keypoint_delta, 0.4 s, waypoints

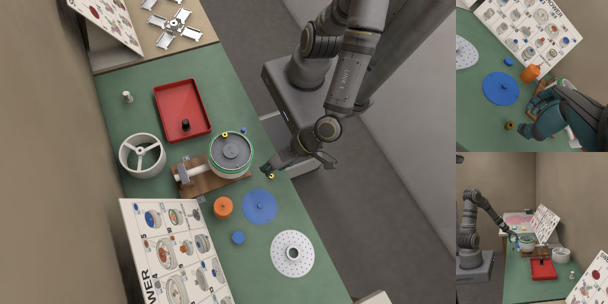R 177 728 245, 0 100 0, -95 -1 -32, 27, tips 13 19 104, 19 59 105, 5 59 105. Base. Camera 804, 5 92 38, 100 -5 0

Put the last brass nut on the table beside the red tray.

R445395493494499505509500495t500500500i500499500m500500500 B500500500
